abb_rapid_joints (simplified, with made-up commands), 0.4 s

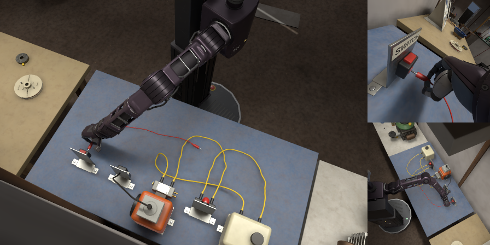R joints 157 69 86 78 -25 16 -79, -73 -698 53, 5 -16 -99, -95 -31 0, 0, tips 14 29 91, 16 45 92, 6 37 56, -8 35 50, -18 34 46. Torso joints 638. Base. Camera 479 -775 1197, -27 32 -91, 74 68 2
MoveAbsJ [156.6,68.8,86.4,78.0,-24.7,16.2,-78.8], v10, fine, tool0;
g_MoveTo 0.0;
Set_thumb [14.2,29.0,91.0];
Set_index [16.0,45.4,91.8];
Set_middle [5.8,36.9,56.3];
Set_ring [-8.2,34.9,50.4];
Set_little [-17.6,33.9,45.6];
Set_torso [637.6];
Set_base [0.0,0.0,0.0];

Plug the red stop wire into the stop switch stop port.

MoveAbsJ [156.7,69.1,86.6,77.0,-24.6,17.0,-78.9], v10, fine, tool0;
Set_thumb [14.6,32.5,89.2];
Set_index [16.5,41.0,89.3];
Set_middle [5.6,36.9,55.9];
Set_little [-17.4,34.1,45.0];
Set_base [-0.1,0.0,0.0];
